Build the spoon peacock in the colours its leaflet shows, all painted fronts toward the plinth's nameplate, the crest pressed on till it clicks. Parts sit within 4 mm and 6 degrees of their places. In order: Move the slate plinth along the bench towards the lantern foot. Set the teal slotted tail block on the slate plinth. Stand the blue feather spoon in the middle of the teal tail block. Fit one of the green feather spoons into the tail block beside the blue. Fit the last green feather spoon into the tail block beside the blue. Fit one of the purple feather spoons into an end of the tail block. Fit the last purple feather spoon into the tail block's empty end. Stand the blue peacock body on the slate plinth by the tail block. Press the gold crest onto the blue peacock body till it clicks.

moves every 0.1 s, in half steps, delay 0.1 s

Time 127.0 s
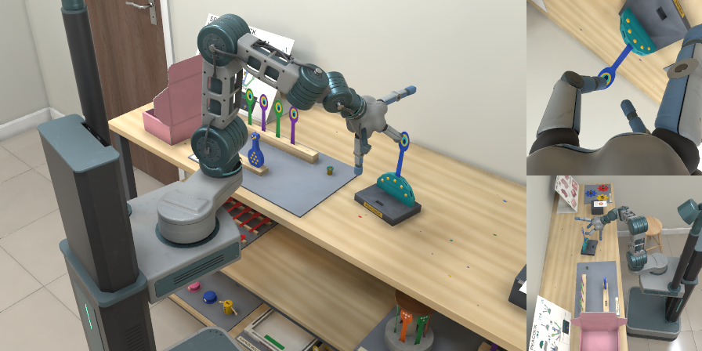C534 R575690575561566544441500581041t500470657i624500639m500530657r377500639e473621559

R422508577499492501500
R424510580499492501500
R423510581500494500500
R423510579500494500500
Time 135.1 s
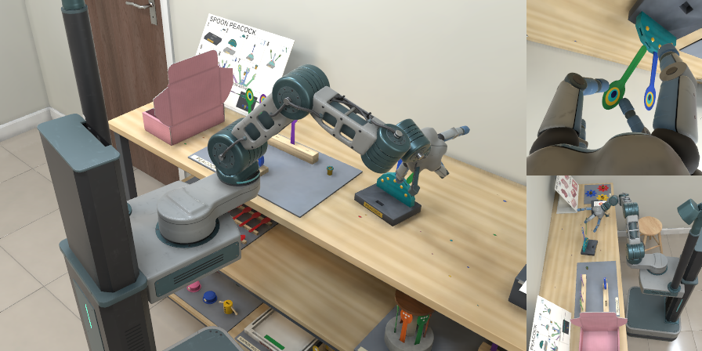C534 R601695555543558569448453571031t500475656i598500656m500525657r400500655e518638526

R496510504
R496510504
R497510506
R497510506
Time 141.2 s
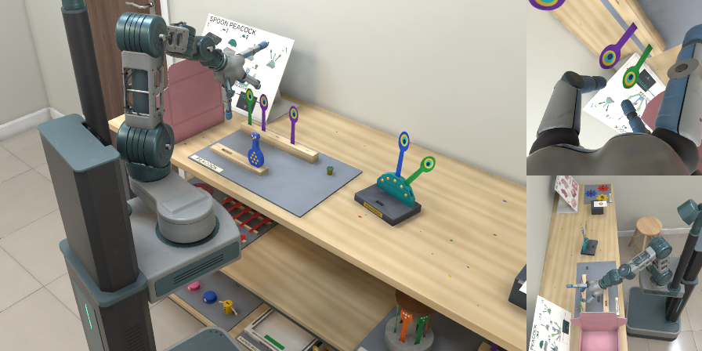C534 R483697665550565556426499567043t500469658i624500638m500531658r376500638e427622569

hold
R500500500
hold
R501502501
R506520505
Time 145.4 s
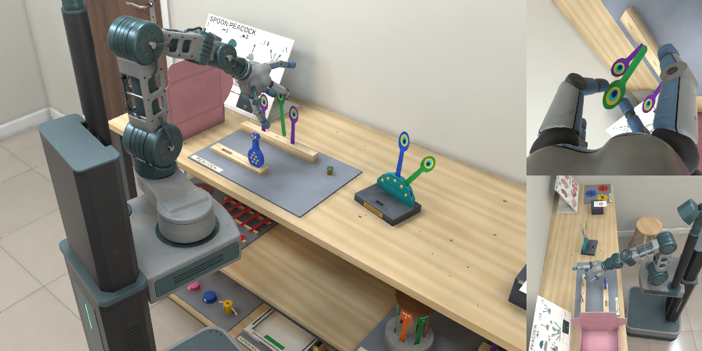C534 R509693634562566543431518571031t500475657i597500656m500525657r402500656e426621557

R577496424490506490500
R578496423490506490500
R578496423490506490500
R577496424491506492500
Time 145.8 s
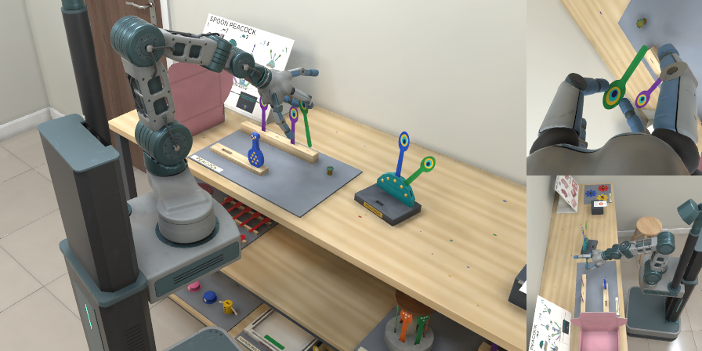C534 R526692618568564536436528571031t500475657i597500656m500525657r402500656e427621557

R577496424491506492500
R579496423490506490500
R579498423490506490500
R579498428493506490500
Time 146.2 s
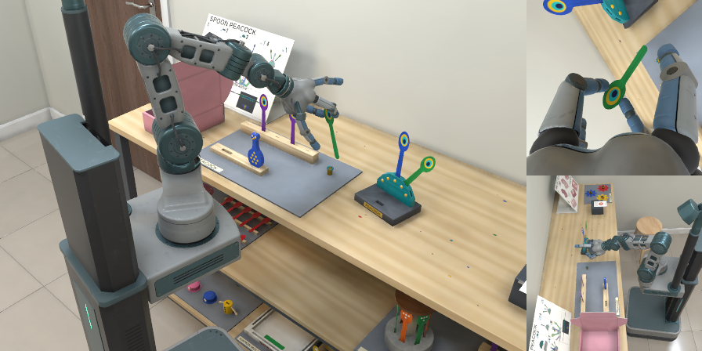C534 R543692601573562529441537571031t500475657i597500656m500525657r402500656e433622562

R583496450493506490500
R587498475493504493500
R582504503496502496500
R571512523
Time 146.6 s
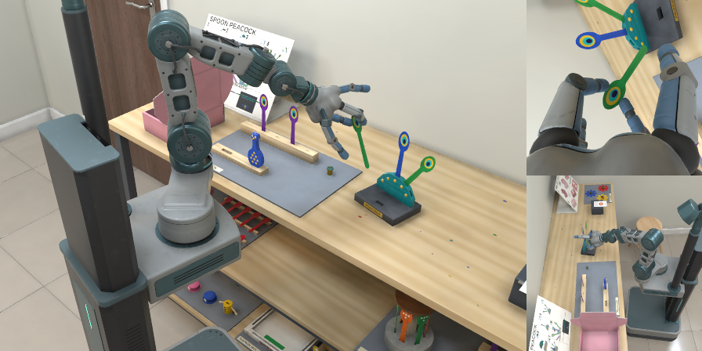C534 R560691590578559522446545571031t500475657i597500656m500525657r402500656e446621565

R552518524500502497500
R533520515e540508513
R516512507
hold
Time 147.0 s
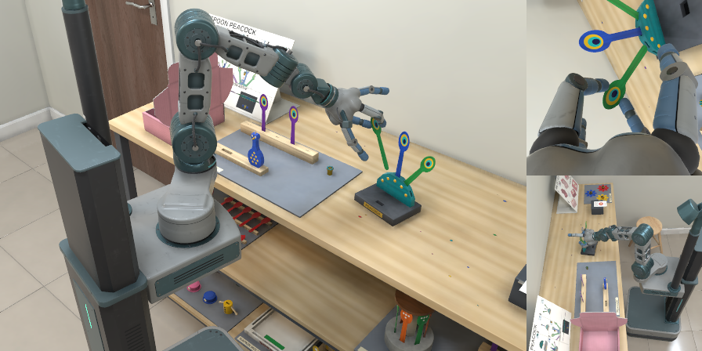C534 R572695594579558521447546571031t500475657i597500656m500525657r402500656e459621567

hold
hold
R499500501500498500500
R500500500
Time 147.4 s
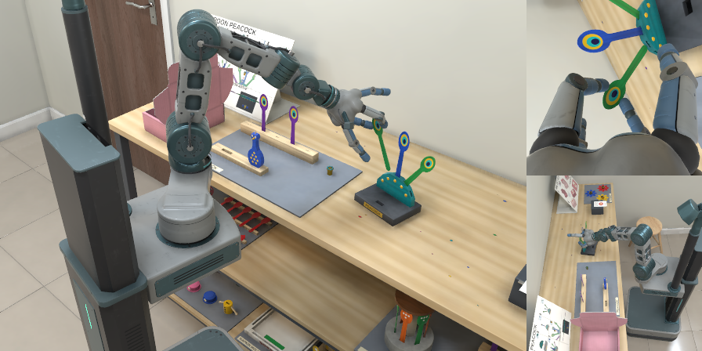C534 R573695594579558521447546571031t500475657i597500656m500525657r402500656e460622568

R501502499
R500506500497502500500
R501506501
R501504501
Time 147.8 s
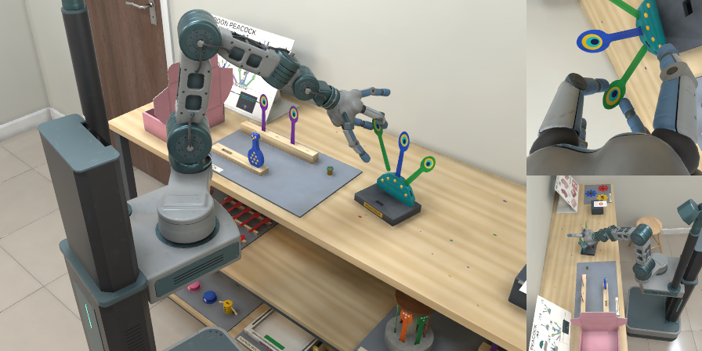C534 R573696594579558521447547571031t500475657i597500656m500525657r402500656e460622568

hold
hold
hold
R500502500
R501504499
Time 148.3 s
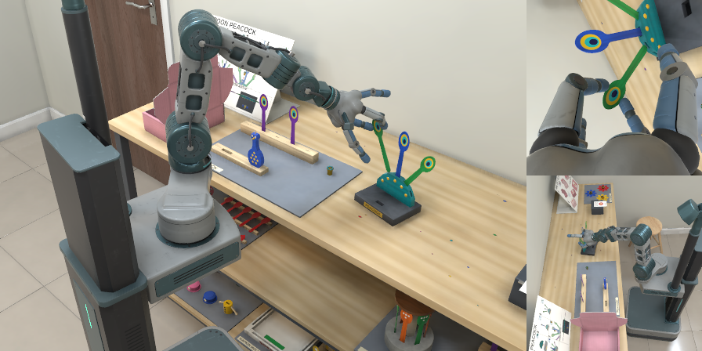C534 R573696594579558520447547571031t500475657i597500656m500525657r402500656e461622568

R503508497
R503510494
R503508494
R504506496
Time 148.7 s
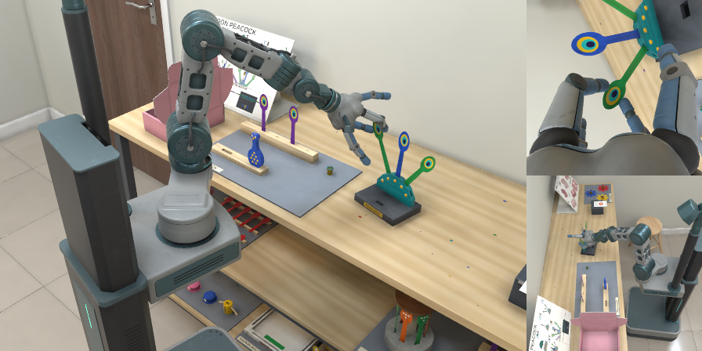C534 R573698593579558520447547571031t500475657i597500656m500525657r402500656e462622568

R504508496
R504510496
R503510494
R501508496
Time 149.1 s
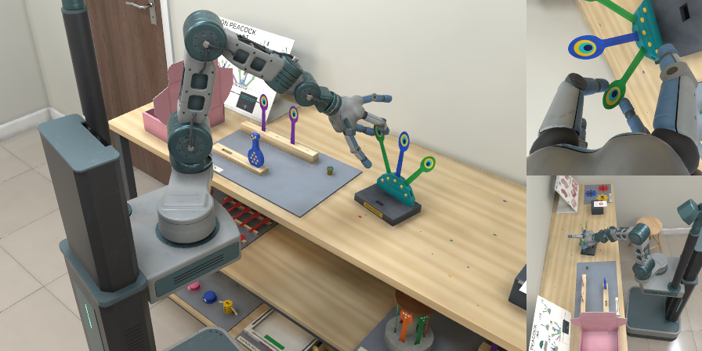C534 R574700593579558520447547571031t500475657i597500656m500525657r402500656e463622568

R503508497
R503508497
R503508497
hold
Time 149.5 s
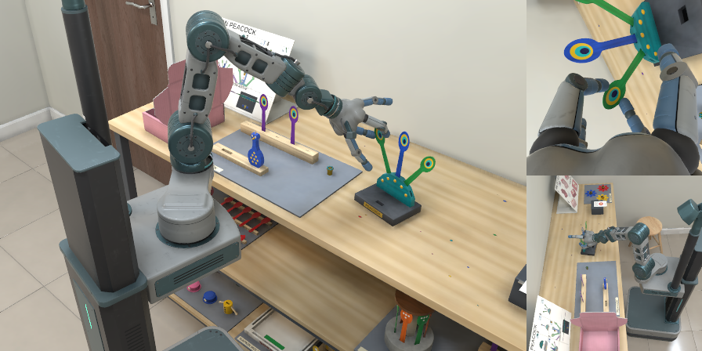C534 R575701592579558520447547571031t500475657i597500656m500525657r402500656e465623568

hold
hold
R497502503
R496502504t500504498m500493497
Rt500501499m500498499
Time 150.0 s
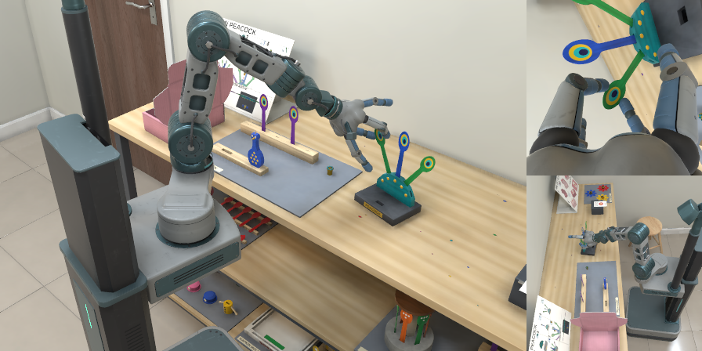C534 R575702592579558520447547571031t500475657i597500656m500525657r402500656e465623568

Rt500499500m500501500
Rt500497500m500503500
Rt500495500m500505500
R500500500t500494500i513500493m500506500r487500493
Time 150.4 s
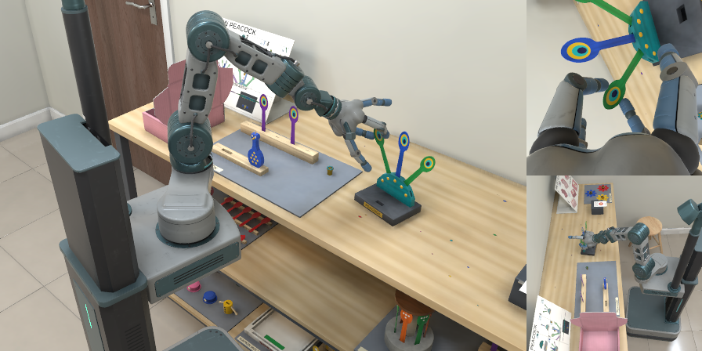C534 R574702592579558520447547571034t500473657i597500656m500527657r402500656e465623568

Ri515500492r481500488
Ri519500488r481500487
Ri516500489m500501500r485500489
Ri512500491r490500492
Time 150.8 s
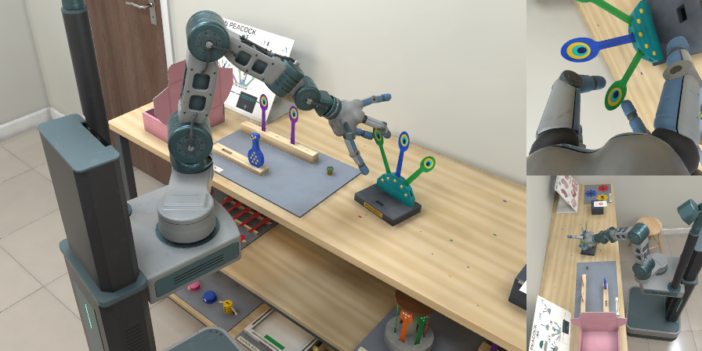C534 R574702592579558520447547571046t500468657i611500648m500532657r387500647e465623568

Ri508500494
hold
Ri502500498r499500499
R496498499
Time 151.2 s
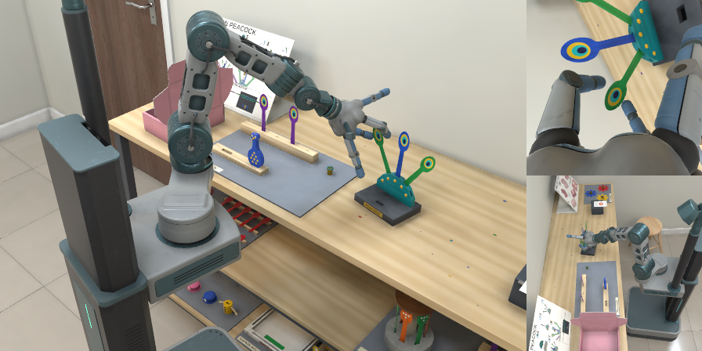C534 R574702592579558520447547571046t500467657i623500639m500533657r377500639e465623568

R473480494
R446464493500500503500m500499500
R424464511504498507500t500503499i499500500m500494498
R418478538510494510500t500499500i500500499m500499500
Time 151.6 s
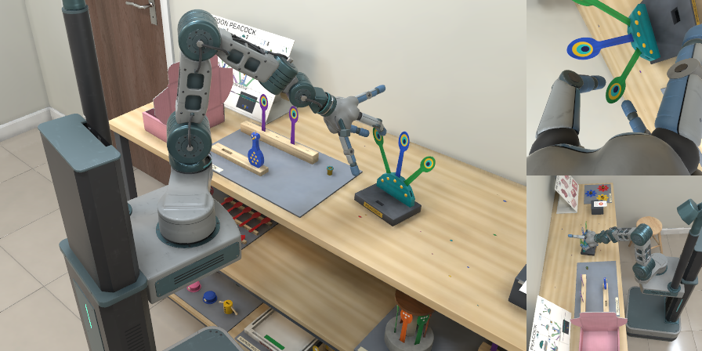C534 R569698591579558520447547571046t500467657i624500639m500533657r376500639e458621567

R421492557515492514500t500504499i499500501m500493498r501500501
R423500567516492515500t500498501i501500499m500502501r499500499
R424506571516492515500t500503500i499500501m500495499r501500500
R424506571516490515500t500499501i501500499m500504501r499500499
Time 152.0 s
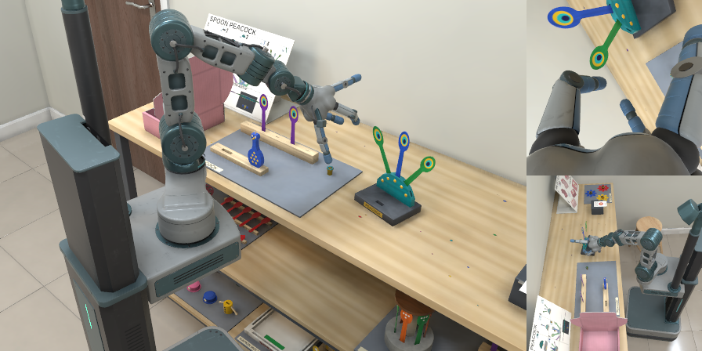C534 R552695602572562530440535572039t500469657i623500639m500528656r377500639e443621565

R424504571516490515500m500503501
R424506571517490516500i501500499
R424504571517490516500
R426504570516490515500
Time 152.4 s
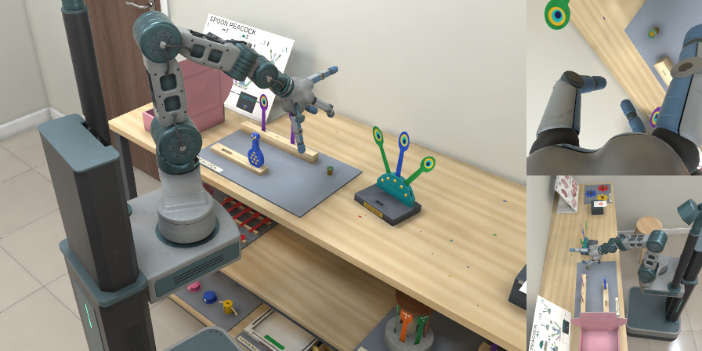C534 R535697618563565542433520571043t500469657i624500638m500531657r376500638e437621563

R430506566515490514500
R439504558513492512500
R453504544510494510500
R467502532507496507500
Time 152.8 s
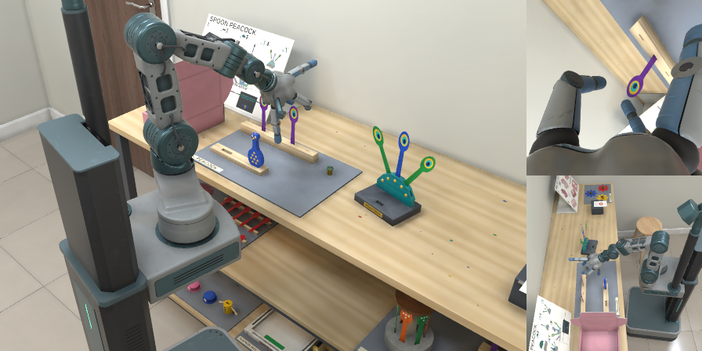C534 R520698632554566553427505568043t500469657i624500638m500531657r376500638e433621561

R482502516504496504500
hold
hold
hold
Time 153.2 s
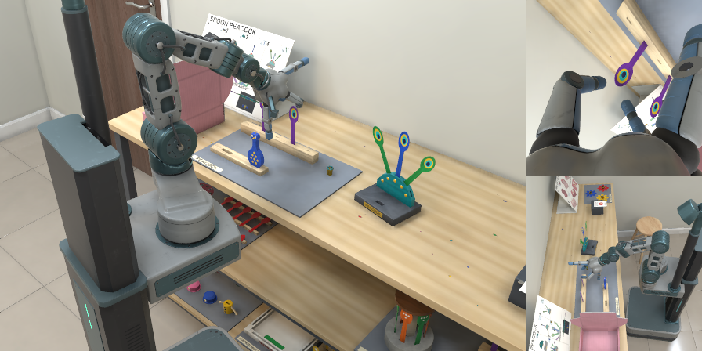C534 R516698636550566556425500567043t500469657i624500638m500531657r376500638e433621561

R504520507
R510538512499502501500
R510546512
R509542508
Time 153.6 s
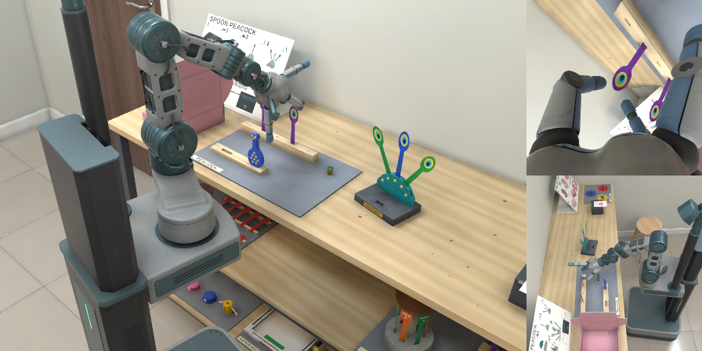C534 R517702638550566556426500567043t500469657i624500638m500531657r376500638e436621563

R506536505
R504530504
R501518501
hold
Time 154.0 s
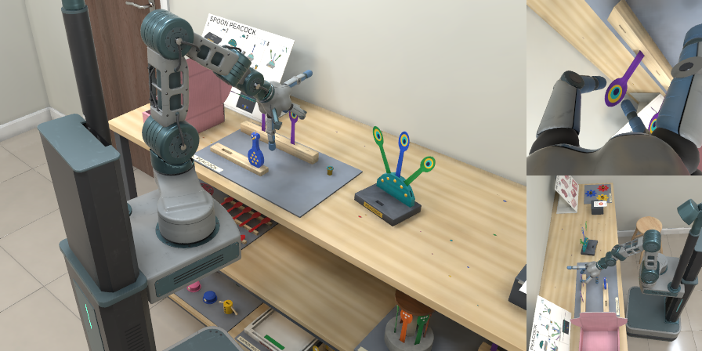C534 R518710639550566555426500567043t500469657i624500638m500531657r376500638e443621567

hold
Rt500506500m500494500
Rt500503500m500498500
Rt500504499i497500503m500493498r503500503
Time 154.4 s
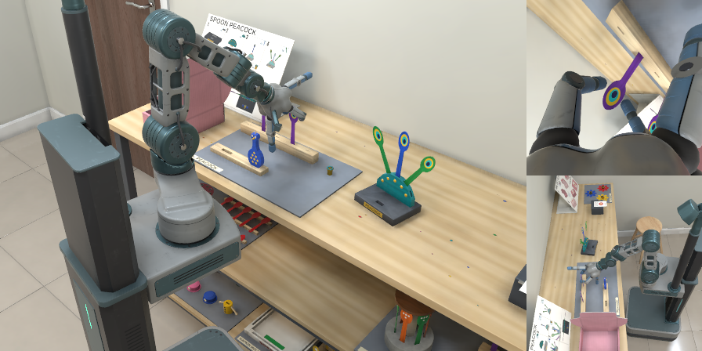C534 R518711639550566555426500567038t500471658i624500638m500529658r376500638e443621568

Rt500505500i501500500m500495500r501500500
hold
Rt500500499i501500499m500501500
Rt500502498i499500501m500494497r501500501
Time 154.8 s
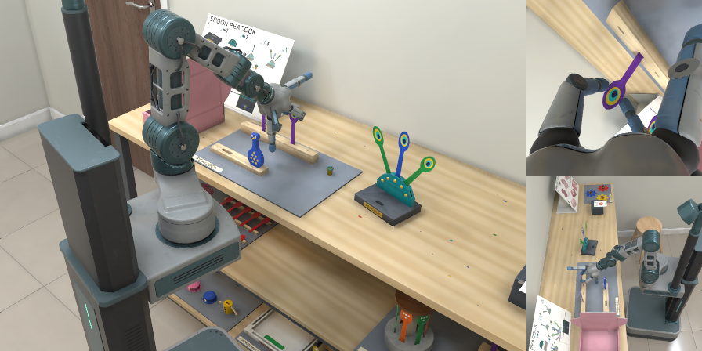C534 R518711639550566555426500567032t500475658i624500638m500526658r377500639e443621568

Rt500504497i494500505m500491495r505500505
Ri493500506r507500506
Ri493500506m500492497r507500506
Ri493500505r507500506
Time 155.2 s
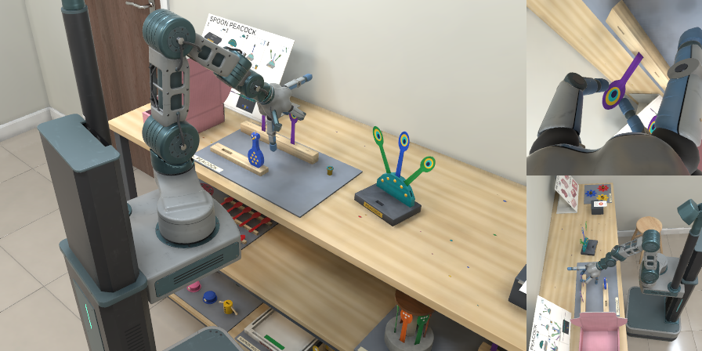C534 R518711639550566555426500567031t500474657i619500643m500525656r381500643e443621568

Ri493500505r507500505
Ri493500505r506500504
R500496500i493500505r505500503
R500474500i493500505r506500504
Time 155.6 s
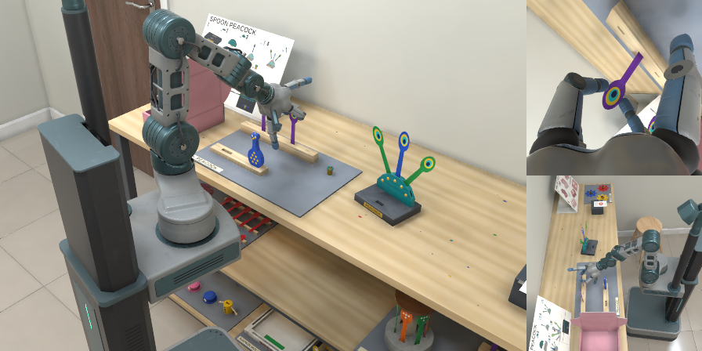C534 R518711639550566555426500567031t500474656i611500649m500525656r389500649e443621568

R501446499i493500504r507500504e467498483
R512426487503500503500i496500502r507500504e463498478
R525420471506502505500
R549444445510502510500i497500501r504500502
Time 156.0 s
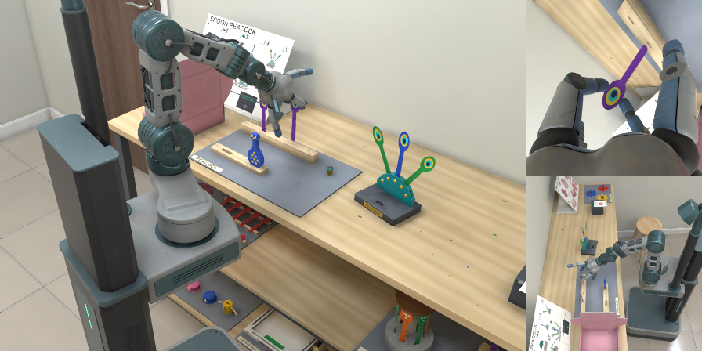C534 R519699637550566556426498567031t500474656i604500653m500525656r397500653e438621564

R567472423515504514500i496500502r504500502
R575490412516504515500
R577496410517504516500i496500502r503500501
R577500410517504516500
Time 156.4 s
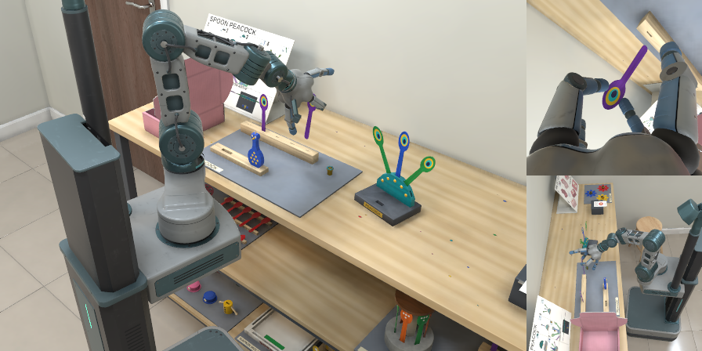C534 R533693622545565561429485569031t500474656i600500655m500525656r400500655e441621565

R577504410519504515500
R575508409519504515500
R575510409519504515500
R575514409517504516500
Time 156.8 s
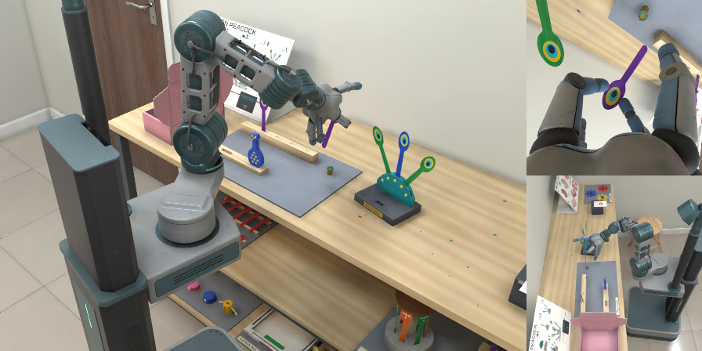C534 R548693603540561568434468568031t500474656i598500656m500525656r402500655e462621564

R574514410517504516500
R573514412519504515500
R573514412517506514500
R574512413517506514500
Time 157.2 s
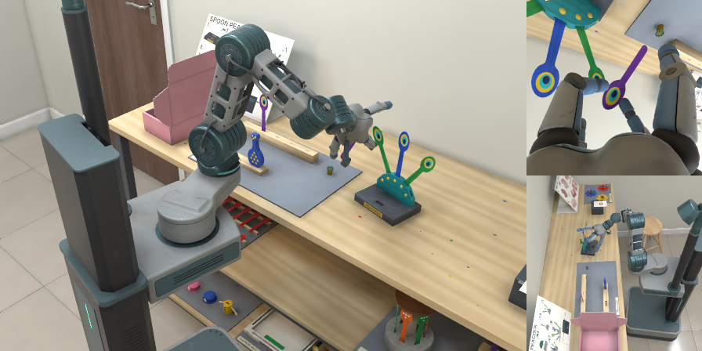C534 R563696584536557574440453565031t500474656i598500656m500525656r402500655e486624550

R574512413519504515500
R573514412519504515500e595552408
R573516412517506514500e587550408
R570518415517506514500e588542401
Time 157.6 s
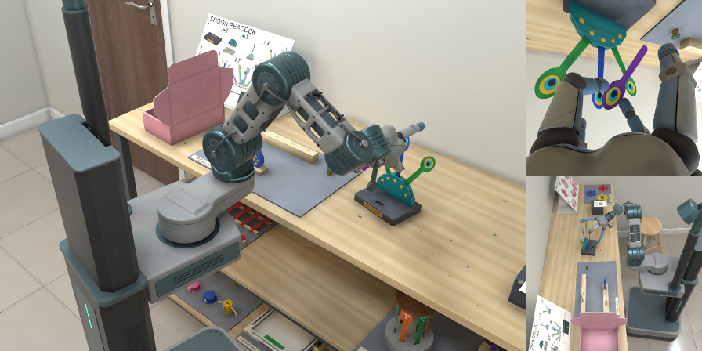C534 R579699566532551580449439560031t500474656i598500656m500525656r402500655e507633532

R573520412517506514500e588536393
R574524410517506514500e585540387
R570528415517506514500e577542383
R564528420516506512500e568542385
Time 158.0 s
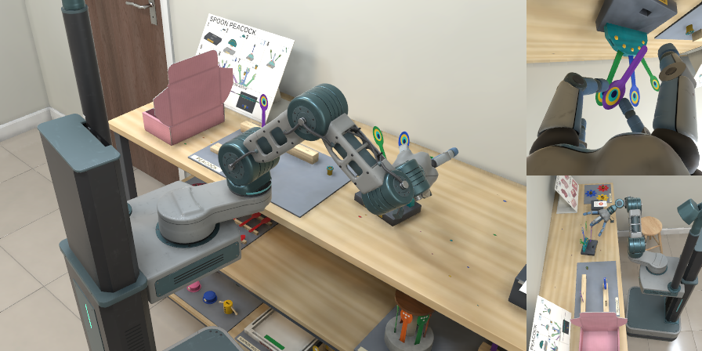C534 R594703548530544585458427553031t500474656i598500656m500525656r402500655e525641510

R562528423514506511500e556546388
R559526449513504510500e547552415
R563524483510504507500e544558454
R551522516e534542488
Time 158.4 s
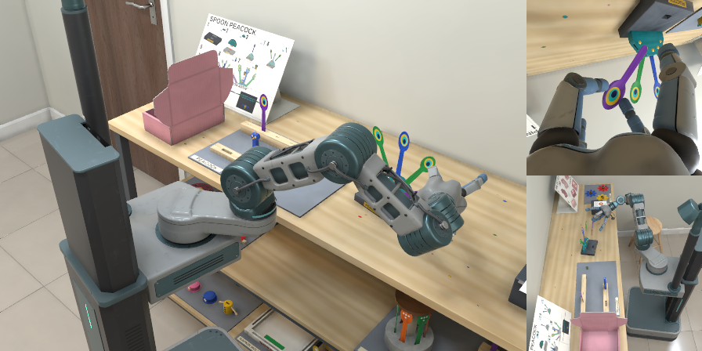C534 R607709534528538588466418546031t500474656i598500656m500525656r402500655e538652488

R529518530e519516507
R511510524501502499500e506500508
R505504513
R502502504500502500500
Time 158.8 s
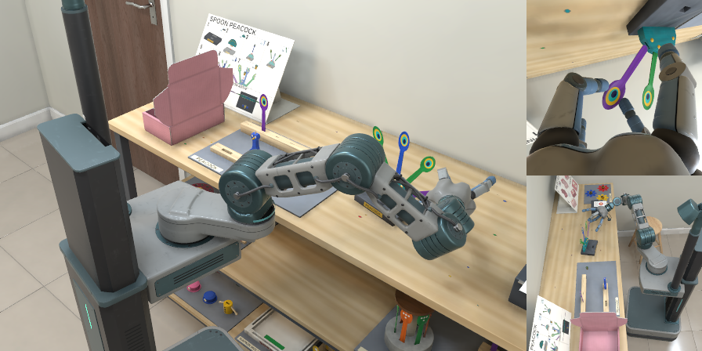C534 R613712539529537588467417545031t500474656i598500656m500525656r402500655e543658487

hold
hold
hold
R500500503
R497500509500498500500
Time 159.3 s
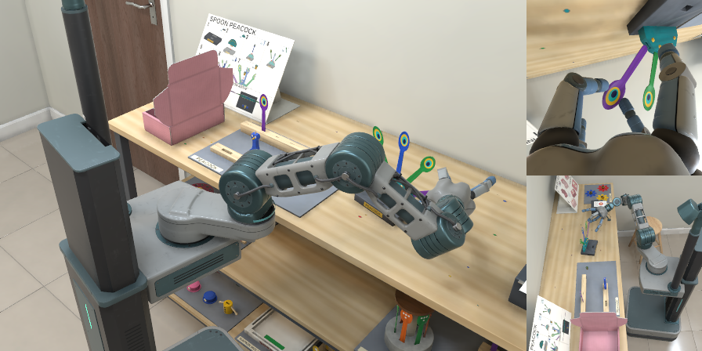C534 R613712539529537588467417546031t500474656i598500656m500525656r402500655e543657487

hold
hold
hold
hold
R497502503
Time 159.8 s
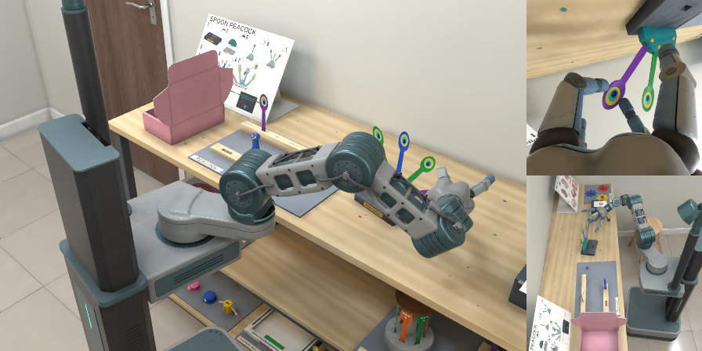C534 R612712540529537588467417545031t500474656i598500656m500525656r402500655e543657488

R496506504
R496506507
R496506507
R495504506
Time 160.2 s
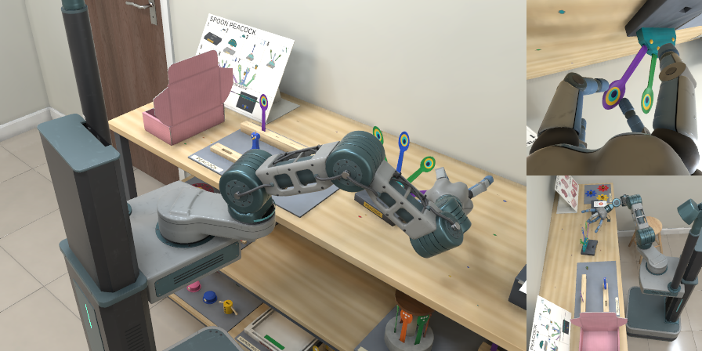C534 R612713541529537588467417545031t500474656i598500656m500525656r402500655e543657488

R495504506
R495506506
R495506509
R496506507
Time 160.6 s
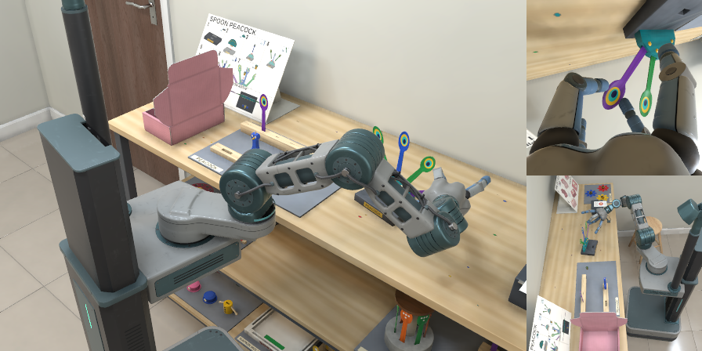C534 R611714543529537588467417545031t500474656i598500656m500525656r402500655e543656489

R496506507
R495506506
R495504506
hold
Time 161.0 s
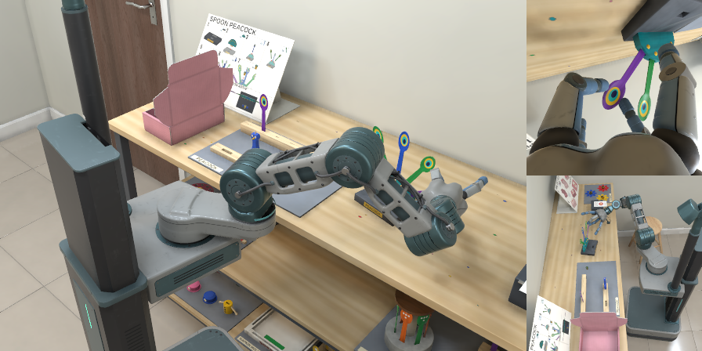C534 R610716544529537588467417545031t500474656i598500656m500525656r402500655e543655490

hold
hold
R501502499
R501506499t500503499m500494497r501500500
Rt500501500m500498499r501500500
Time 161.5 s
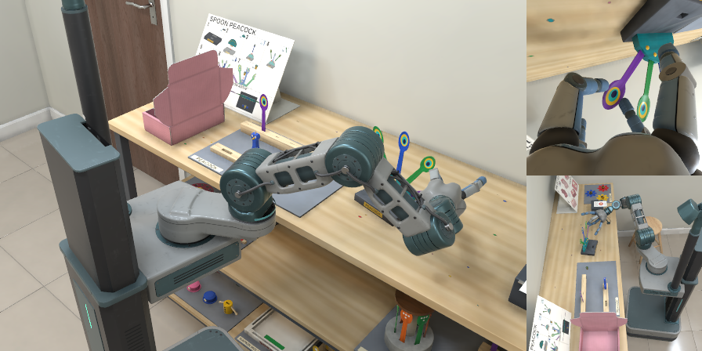C534 R609716544529537588467417545031t500474656i598500656m500525656r402500655e543655490

Rt500499500m500501500r499500500
R500500500t500497500m500503500r499500500
Rt500496500m500504500
hold
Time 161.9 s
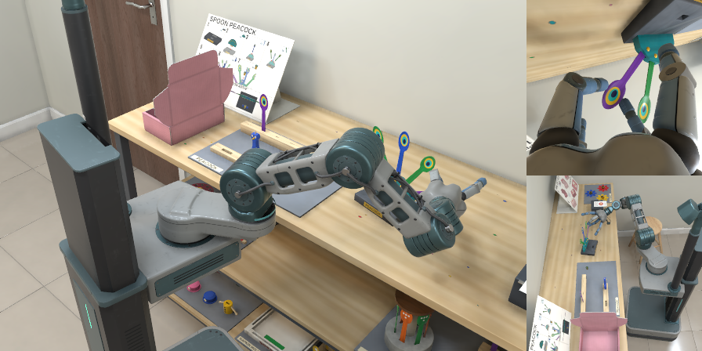C534 R610717544529537588467417545034t500473657i598500656m500526657r402500655e543656490

Rt500498500i511500494m500504500r489500494
Rt500498500i517500490m500503501r485500491
Ri520500487m500503501r485500491
Ri514500490r486500490
